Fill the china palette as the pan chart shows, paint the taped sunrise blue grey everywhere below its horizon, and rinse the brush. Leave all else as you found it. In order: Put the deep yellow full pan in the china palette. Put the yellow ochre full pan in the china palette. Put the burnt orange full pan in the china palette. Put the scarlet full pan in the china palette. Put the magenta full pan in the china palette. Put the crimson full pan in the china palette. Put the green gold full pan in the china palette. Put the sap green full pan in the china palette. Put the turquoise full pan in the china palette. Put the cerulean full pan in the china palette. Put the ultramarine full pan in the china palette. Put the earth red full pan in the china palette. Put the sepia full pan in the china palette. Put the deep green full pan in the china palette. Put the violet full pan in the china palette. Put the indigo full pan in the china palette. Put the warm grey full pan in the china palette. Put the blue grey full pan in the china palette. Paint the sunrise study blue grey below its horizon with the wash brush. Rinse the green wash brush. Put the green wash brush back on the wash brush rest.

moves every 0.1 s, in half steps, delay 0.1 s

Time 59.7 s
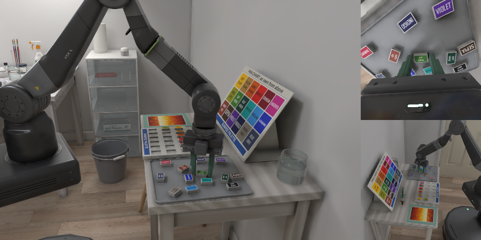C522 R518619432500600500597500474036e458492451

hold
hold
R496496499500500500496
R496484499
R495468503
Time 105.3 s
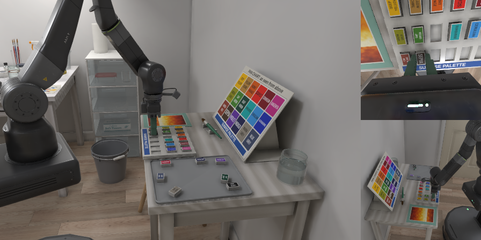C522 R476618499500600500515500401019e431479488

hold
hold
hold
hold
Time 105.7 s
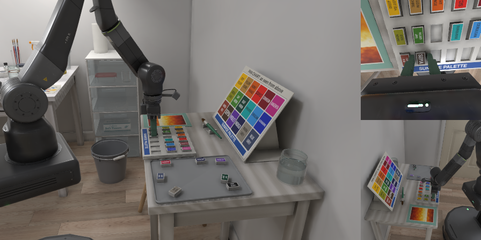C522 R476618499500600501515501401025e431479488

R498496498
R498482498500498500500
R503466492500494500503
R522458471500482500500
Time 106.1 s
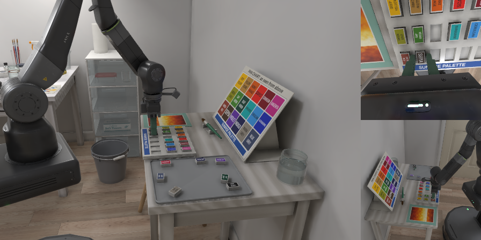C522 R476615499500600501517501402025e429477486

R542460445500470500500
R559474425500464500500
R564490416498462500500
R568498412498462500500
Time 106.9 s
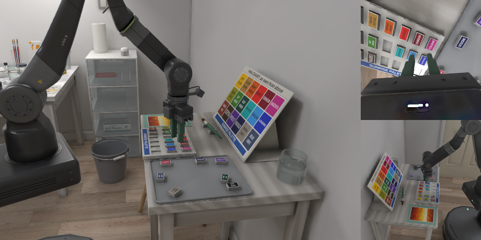C522 R502609466500600501565501424028e442480468

R567498412498462500500
R566498414498462498500
R566498414498462498500
R568498414498462500500
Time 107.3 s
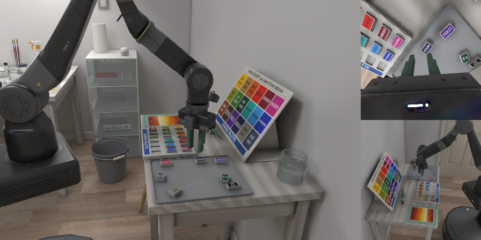C522 R517609447500600500584500445028e451486459

R566500414500462500500
R564502418500462498500
R559506423500464498500
R541516449498472498500
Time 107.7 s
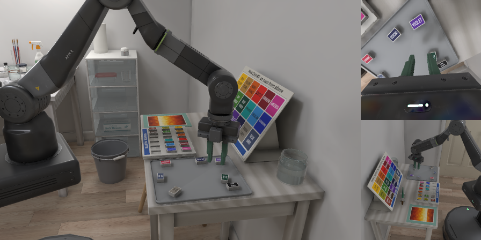C522 R531610430500600501595500470028e461494450

R520524474498482500500
R505516493
hold
R498498500500500498500
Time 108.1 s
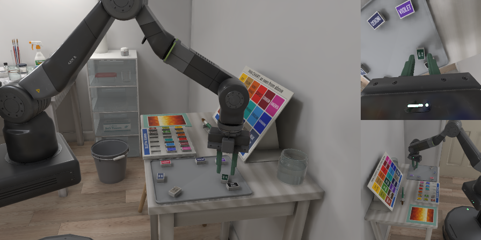C522 R534614426500600500598500478028e464498448

hold
hold
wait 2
R495498503
hold
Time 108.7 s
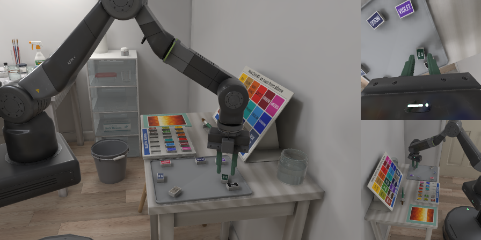C522 R534614426500600500598500478028e464498448

hold
hold
R498502500
R498508500
R498516502
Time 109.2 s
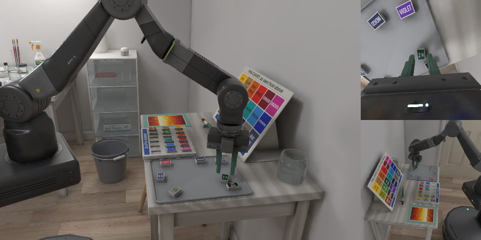C522 R534614426500600500598500478028e464498448

R498522502
R498518500
R498512500
hold
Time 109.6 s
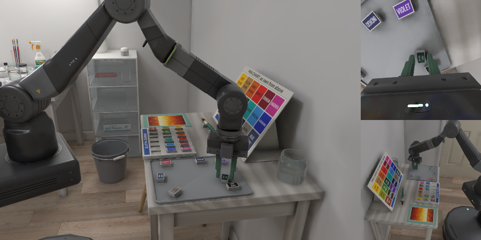C522 R534619426500600500598500478028e466500448

hold
R498498500500500500487
hold
hold
hold
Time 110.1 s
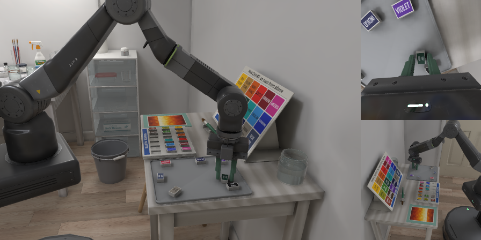C522 R534619426500600500598500478023e466501448

hold
hold
R498494502500500500496
R498482502500502500500
R495466503500504500500
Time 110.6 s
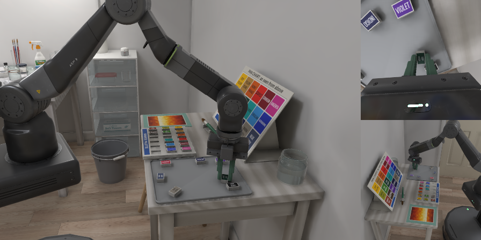C522 R534619426500600500598500478019e465500448

R483456522500516500500
R468456544500530500500
R455470562498536500500
R450488574500538500500
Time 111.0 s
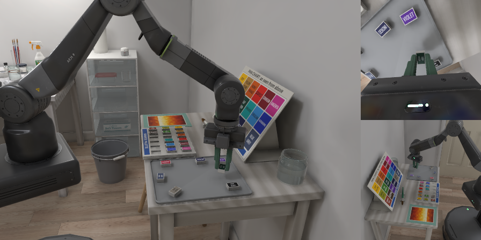C522 R530610433500600500593500463019e459492452

R447498580500538500500
R445498579500538500500
R443498579500538500500
R445498579502540500500
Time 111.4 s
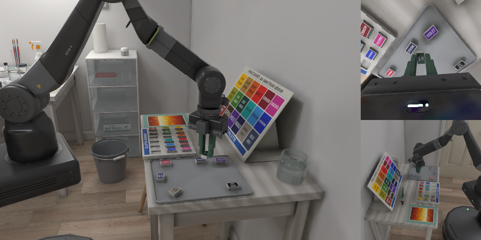C522 R519610449500600499579499439019e451486461

R445498579502540500500
R445498579502538500500
R445498579500538500500
R445498579500538500500
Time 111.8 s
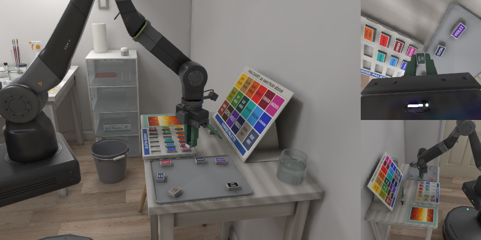C522 R507610466500600500558500419019e444482470

R445498579502540500500
R445500577502540500500
R445502575500538500500
R450506572500534500500
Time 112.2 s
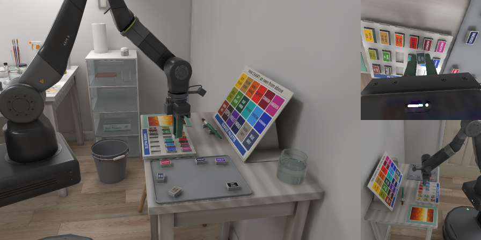C522 R496610483501600500533500405019e437479478

R465512550502526500500
R480518526502518500500
R493514509502510500500
hold
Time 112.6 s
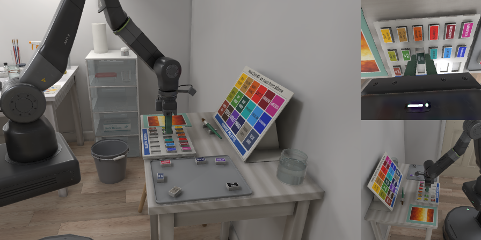C522 R490613492500600500516500401019e436479482

hold
hold
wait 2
R500500498
hold
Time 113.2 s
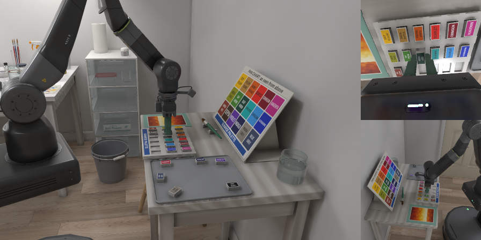C522 R490613492500600500515500401019e436480482

hold
hold
R498504500
R498510500
R496514499
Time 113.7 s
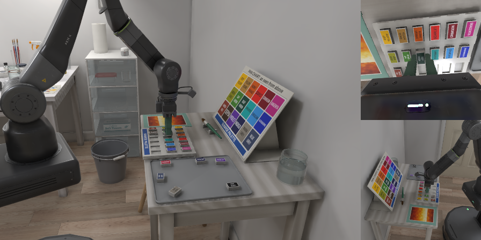C522 R490614492500600500515500401019e437480483

R496516499
R498514500
R498510500500500500510
R498504498500500500506
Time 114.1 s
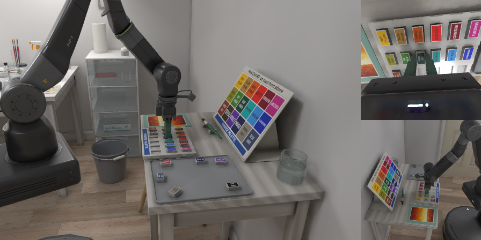C522 R490618492500600500515500401019e439482484

hold
R498500500
hold
hold
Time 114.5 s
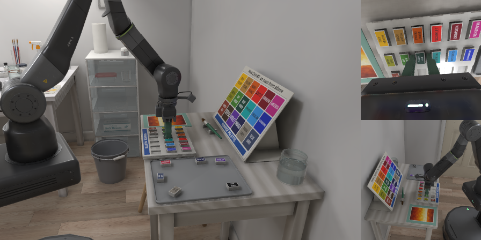C522 R490618492500600500515500401025e439482484

R498496498
R500482498
R505466493500502500503
R528458474
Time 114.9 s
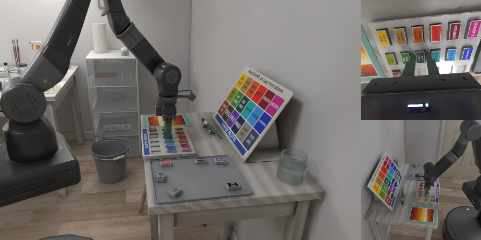C522 R490615492500600500515500401025e437480482

R553460449500504500500
R572474431
R579490424500504500500
R581498422498504500500
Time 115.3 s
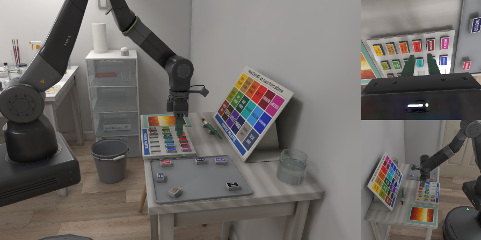C522 R504609479500600501512501401028e442481474

R582500420498504500500
R581498422500504500500
R581500422500504500500
R581502424498504498500
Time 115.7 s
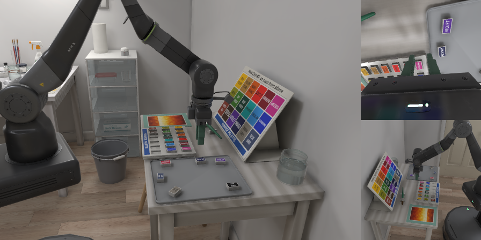C522 R522609462499600501509501400028e454489466

R574508429498504498500
R551516452500504498500
R526524475
R507516493
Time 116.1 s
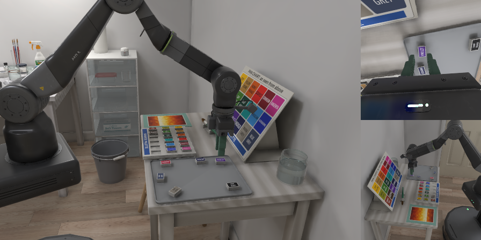C522 R534613451500600501507501400028e462496461

hold
hold
hold
hold
hold
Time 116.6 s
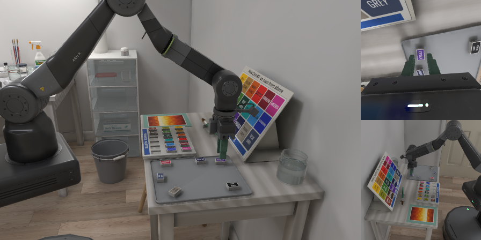C522 R534614451500600500507500400028e463497461

R496498501
hold
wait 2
R498502502
R498508502
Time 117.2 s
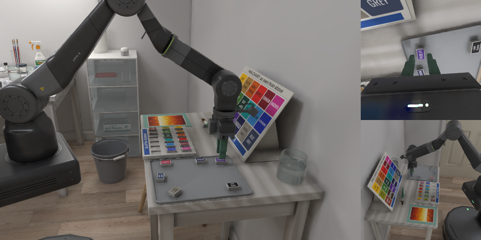C522 R534614451500600500507500400028e462497461

R498518500
R498522500
R496520499
R498512502
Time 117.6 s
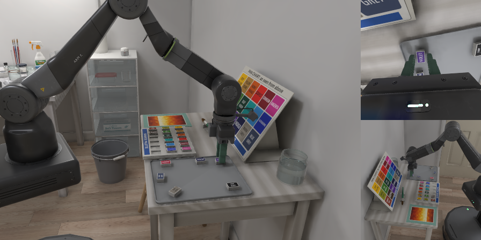C522 R534618451500600500507500400028e464499461

hold
hold
R498498500500500500487
hold
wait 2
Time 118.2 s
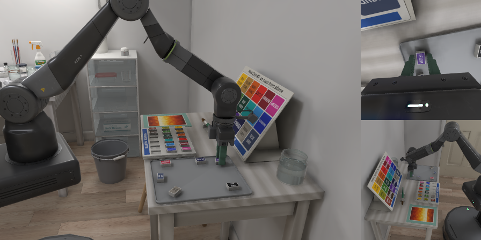C522 R534619451500600500507500400021e465499461

hold
hold
R498494500
R496482499500500500496
R494466503
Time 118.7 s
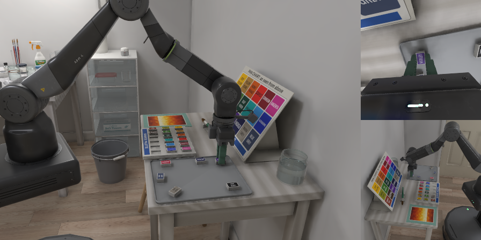C522 R534618451500600500507500400019e464499461

R471456518
R446454537498498500500
R422470552498496500500
R411488560500496500500
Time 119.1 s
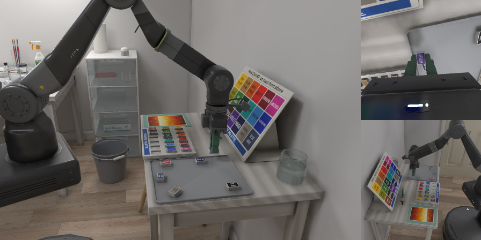C522 R524610458501600499508499400019e455489464

R406498564502496502500
R406498564502496502500
R406500564500496500500
R407498562500496500500
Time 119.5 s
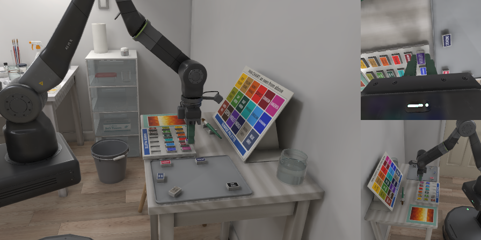C522 R505610471500600500511500401019e443481471

R407498562
R407498562500496500500
R409502562500496500500
R415504557502496502500
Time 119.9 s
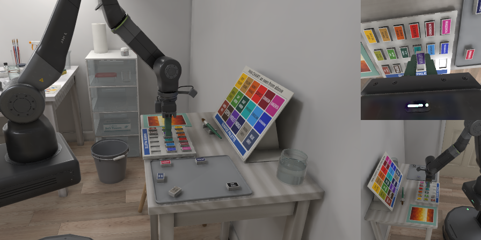C522 R485610485501600499514499401019e432476478

R440512538
R467520520
R487516508500500500500
hold
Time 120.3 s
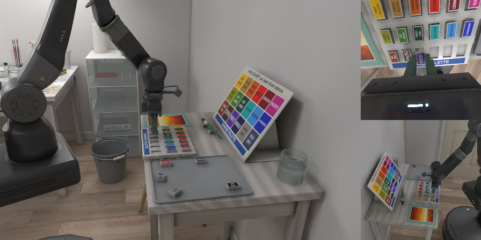C522 R477613490500600500515500401019e429476481

hold
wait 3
R500500498
hold
hold
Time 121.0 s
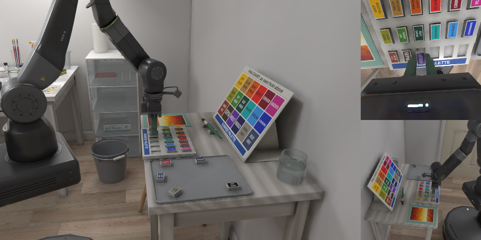C522 R477613490500600500515500401019e430476481

hold
R498504498
R498510498
R498516500
R498516500
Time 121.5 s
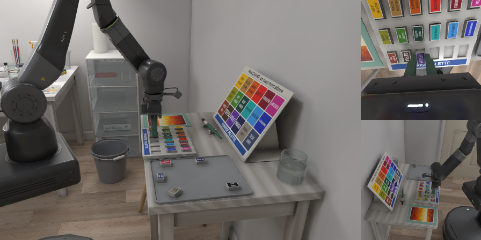C522 R477615490500600500515500401019e431477482

R498514500
R498510500500500500510
R498506500500500500506
hold
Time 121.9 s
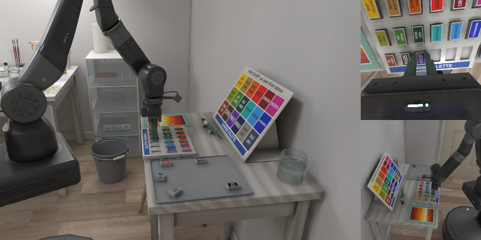C522 R477618490500600500515500401021e433478483

hold
hold
hold
R500496498
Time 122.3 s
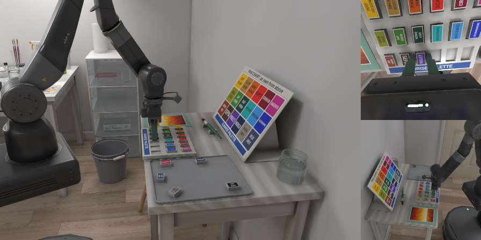C522 R477618490500600500515500401025e433478484

R500482498
R505468495500498500503
R524458475
R547458454500496500500
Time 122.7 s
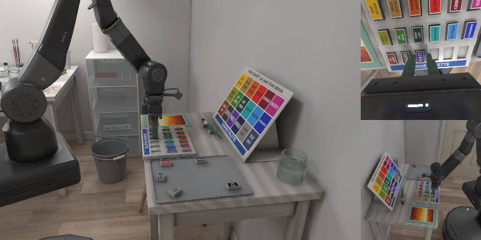C522 R479613488500600500516500401028e430476480

R563474436
R573490427500496500500
R577498424500494500500
R579500424
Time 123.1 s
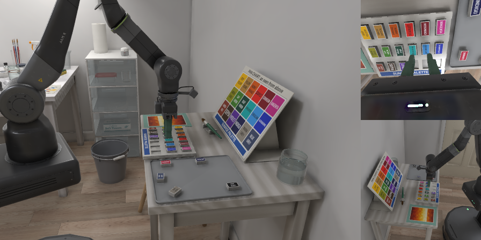C522 R495609474499600500519500402028e437478472

R577500424500496498500
R577500426500496498500
R575502427498496498500
R567508435498496500500
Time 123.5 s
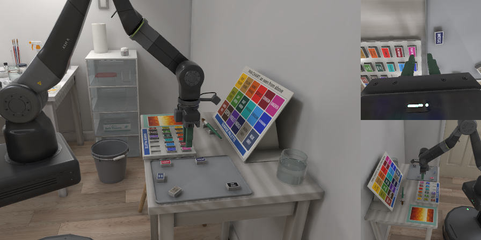C522 R511610458500600501522501402028e448484464

R544518456
R521524477500498498500
R505516493
hold
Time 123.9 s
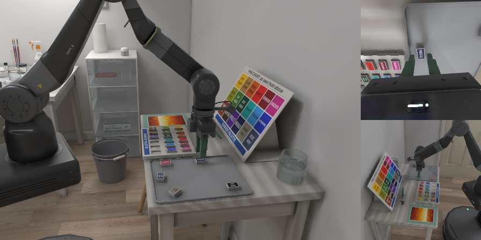C522 R518614451500600501524501403028e454488461

hold
hold
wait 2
R497498504
hold
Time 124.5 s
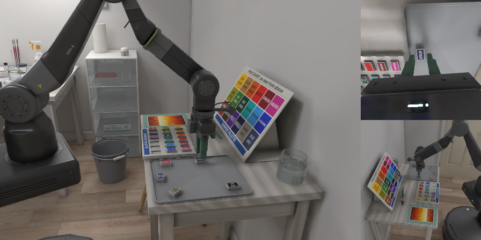C522 R518614451500600500524500403028e454488461

hold
hold
R496502499
R496508499
R498516500
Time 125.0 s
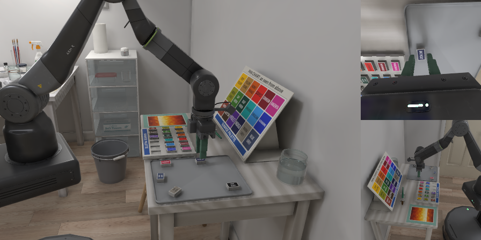C522 R518614451500600500524500403028e455489461

R498522500
R498518500
R498512502
R498504502
